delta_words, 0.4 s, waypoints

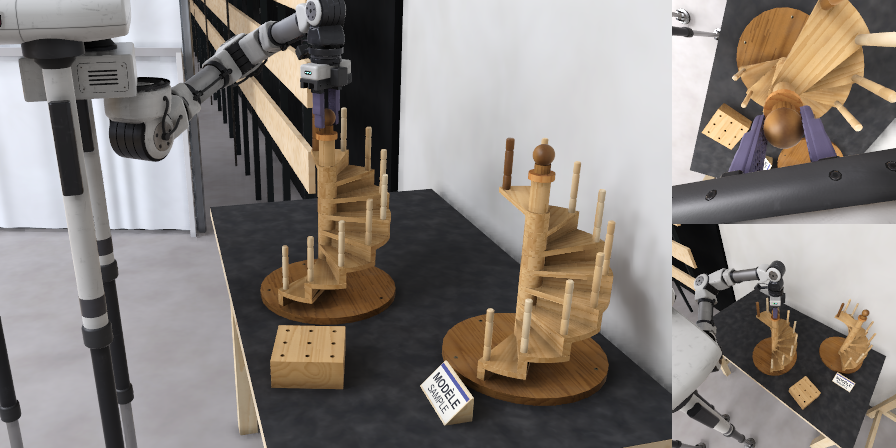R -21 343 1489, 0 100 0, 63 0 77, 35. Base. Camera 746, 0 36 93, 100 0 0

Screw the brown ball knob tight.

R down 1 tipaway 0 open 11 B500500500
